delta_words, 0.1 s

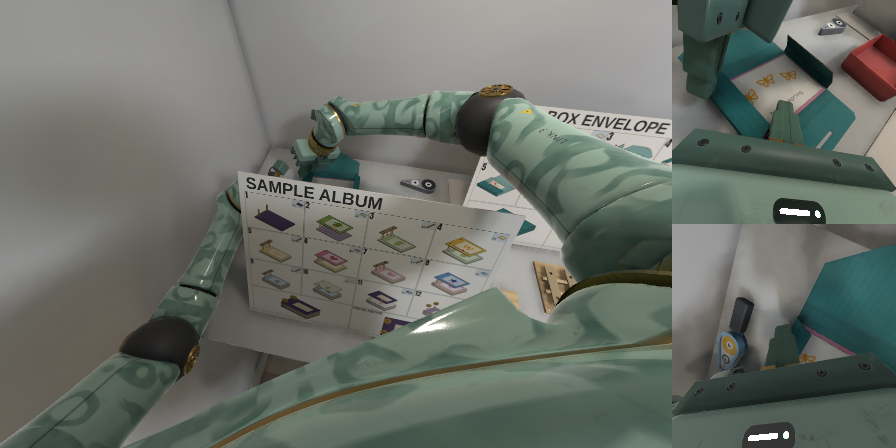R -94 509 493, -45 88 13, 81 34 48, 0. L -50 524 409, 73 52 44, 52 0 -85, 0. Base. Camera 543, 0 85 53, 100 0 0

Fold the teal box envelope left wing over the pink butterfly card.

R right 6 down 9 tipaway 0 L left 1 down 14 near 2 tipnear 1 tipleft 1
